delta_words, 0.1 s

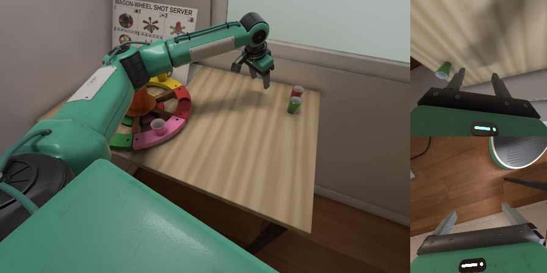R 548 349 -81, 0 100 0, -85 0 52, 110. L 208 415 619, 34 92 18, -48 0 88, 64. Base. Head 32 50. Camera 1317, 0 77 64, 100 0 0

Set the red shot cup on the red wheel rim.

R right 0 tipaway 0 L right 59 down 3 away 2 tipaway 1 tipright 1 B500500500
